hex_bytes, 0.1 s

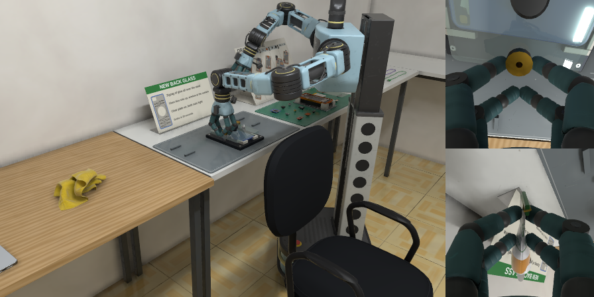R 55 533 1876, -46 88 -10, 29 4 -96, 0, tips 18 -4 129, 19 9 129, -19 13 129, -19 -11 130. L 0 633 1494, 1 100 0, 82 0 -57, 22, tips 19 18 130, 19 -20 131, -19 -7 126, -19 7 126. Base. Camera 685, 0 43 90, 100 0 0

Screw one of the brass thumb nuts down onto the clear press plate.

800800800800800800FFF80080080080080080080080080080080080080080080080D7FF809BE280081F8018007E58008007E2800800818800800800800
